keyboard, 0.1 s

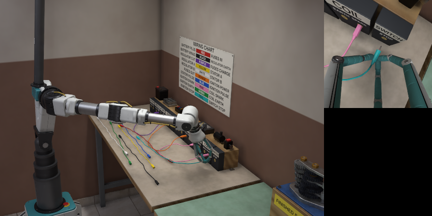R 232 933 1744, 32 94 13, 35 1 -94, 5, tips 0 -19 198, 5 1 200, -2 2 198. Base. Camera 997, 0 34 94, 100 0 0

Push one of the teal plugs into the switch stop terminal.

> d2 r1 z14
